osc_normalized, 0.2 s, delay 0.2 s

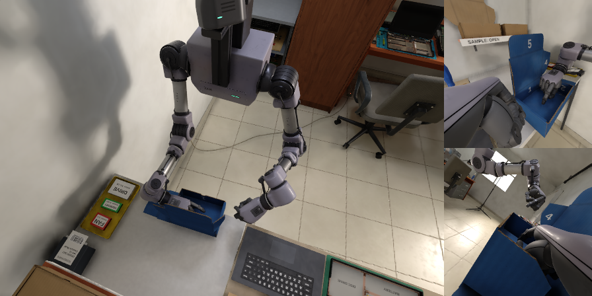R 477 0 825, -2 42 -91, 0 91 42, 0, tips 32 74 98, 26 108 122, 5 40 64, -11 37 59, -27 36 54. L 434 198 948, -14 -50 -85, -92 39 -7, 0, tips 23 -43 82, 20 -46 124, 5 -44 74, -11 -40 66, -27 -37 60. Base. Camera 769 242 1921, -51 -18 -84, -35 94 1

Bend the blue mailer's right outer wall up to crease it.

[-0.053, -0.116, 0.129, -0.064, -0.031, -0.129, 1.00, 0.001, 0.005, -0.011, 0.000, 0.000, 0.000, 0.000, 0.000, 0.000, 0.000, 0.000, 0.000, 0.000, 0.000, 0.000, -0.032, -0.085, -0.013, 0.063, -0.112, -0.170, 1.00, 0.000, 0.000, 0.000, 0.000, 0.000, 0.000, 0.000, 0.000, 0.000, 0.000, 0.000, 0.000, 0.000, 0.000, 0.000, 0.000, 0.000, 0.000]
